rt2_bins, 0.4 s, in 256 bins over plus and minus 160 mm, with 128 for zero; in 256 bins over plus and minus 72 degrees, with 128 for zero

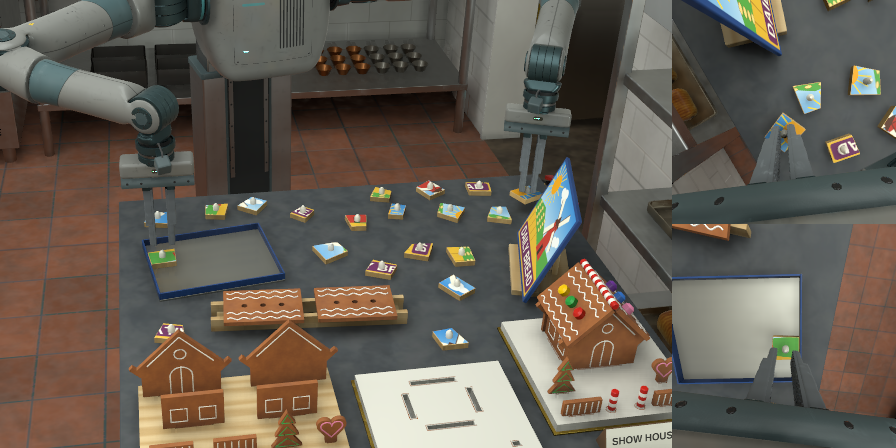R 572 -380 56, 0 0 -100, -24 -97 0, 22. L 634 378 54, 13 -9 -99, -55 -84 0, 11. Base. Camera 2128 -719 1048, -78 35 -52, 39 92 3

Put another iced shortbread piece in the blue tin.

0 98 159 130 128 128 82 211 133 61 136 128 128 124 238 128 128 128
